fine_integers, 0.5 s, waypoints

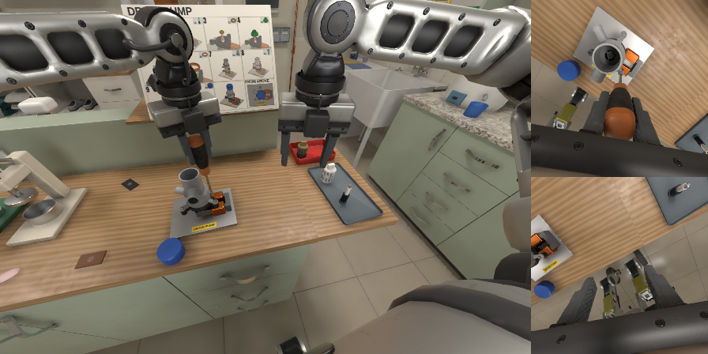R 353 -196 253, 0 0 -100, -41 -91 0, 66. L 466 1 235, 1 2 -100, 28 -96 -2, 29. Base. Head -20 44. Camera 117 -28 474, 68 -25 -69, -34 -94 0
35301,-19635,25251,-30695,6619,-27,6600,46594,84,23464,-30925,-4388,-239,2903,0,0,0,-3503,7666

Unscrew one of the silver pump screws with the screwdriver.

35301,-19640,25226,-30697,6619,-23,6600,46678,-39,22742,-30389,7156,-351,0,-20,-1,0,-3482,7661
